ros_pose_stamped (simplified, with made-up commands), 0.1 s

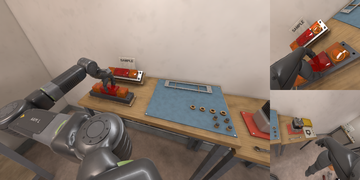R 431 -58 338, 0 0 -100, 100 0 0, 96, tips 15 -12 123, 21 106 124, 4 106 125, -13 107 122, -28 104 102. L 91 690 76, -1 -2 -100, -68 -73 2, 52, tips 15 -14 124, 23 -80 125, 6 -80 125, -10 -43 55, -22 -42 51. Base. Head 69 36. Camera 62 84 484, 25 76 -60, 93 -36 -7
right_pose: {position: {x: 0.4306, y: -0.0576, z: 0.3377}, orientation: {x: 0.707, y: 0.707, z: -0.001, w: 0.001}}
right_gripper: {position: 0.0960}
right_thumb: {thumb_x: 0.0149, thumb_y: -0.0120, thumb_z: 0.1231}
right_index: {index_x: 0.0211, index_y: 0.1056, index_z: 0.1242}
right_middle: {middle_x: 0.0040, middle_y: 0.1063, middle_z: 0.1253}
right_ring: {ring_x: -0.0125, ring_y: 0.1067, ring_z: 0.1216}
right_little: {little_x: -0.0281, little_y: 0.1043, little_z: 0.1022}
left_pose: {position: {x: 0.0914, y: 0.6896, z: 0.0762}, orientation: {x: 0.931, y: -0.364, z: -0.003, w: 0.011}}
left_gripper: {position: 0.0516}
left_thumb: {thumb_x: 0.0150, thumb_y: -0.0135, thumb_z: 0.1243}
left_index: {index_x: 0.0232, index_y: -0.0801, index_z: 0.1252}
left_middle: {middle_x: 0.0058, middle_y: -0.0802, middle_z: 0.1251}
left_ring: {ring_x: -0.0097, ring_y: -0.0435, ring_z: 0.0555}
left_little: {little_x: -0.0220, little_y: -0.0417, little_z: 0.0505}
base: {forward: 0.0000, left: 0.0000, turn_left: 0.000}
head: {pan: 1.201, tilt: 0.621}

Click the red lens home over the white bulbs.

right_pose: {position: {x: 0.4307, y: -0.0575, z: 0.3376}, orientation: {x: 0.707, y: 0.707, z: -0.001, w: 0.001}}
left_pose: {position: {x: 0.0901, y: 0.6882, z: 0.0665}, orientation: {x: 0.931, y: -0.364, z: 0.002, w: 0.000}}
left_gripper: {position: 0.0371}
left_thumb: {thumb_x: 0.0186, thumb_y: -0.0534, thumb_z: 0.1123}
left_index: {index_x: 0.0217, index_y: -0.0597, index_z: 0.1217}
left_middle: {middle_x: 0.0055, middle_y: -0.0614, middle_z: 0.1201}
left_ring: {ring_x: -0.0098, ring_y: -0.0437, ring_z: 0.0553}
left_little: {little_x: -0.0213, little_y: -0.0409, little_z: 0.0511}
base: {forward: 0.0000, left: 0.0001, turn_left: 0.000}
